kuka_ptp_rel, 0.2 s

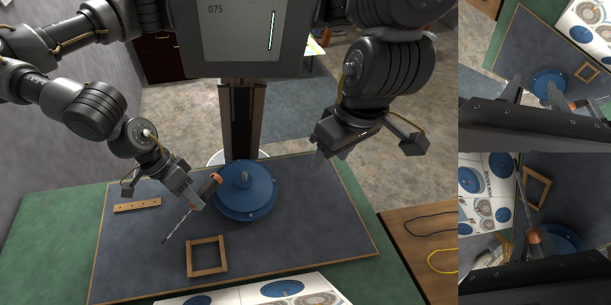R joints 96 38 -102 119 -46 -10 29, 519 -100 161, 27 51 -82, -58 -59 -56, 26. L joints 128 24 -114 112 -70 30 26, 478 181 291, -1 0 -100, 51 -86 -1, 54. Torso joints 773. Base. Camera 736 9 672, -58 -6 -81, -5 100 -4

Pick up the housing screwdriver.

R: PTP_REL {A1 -3.15, A2 1.17, A3 2.98, A4 1.53, A5 5.15, A6 -3.48, A7 8.51}
R: GRIP(0.5)
L: PTP_REL {A1 1.60, A2 -5.84, A3 0.08, A4 -7.03, A5 0.12, A6 4.33, A7 -15.72}
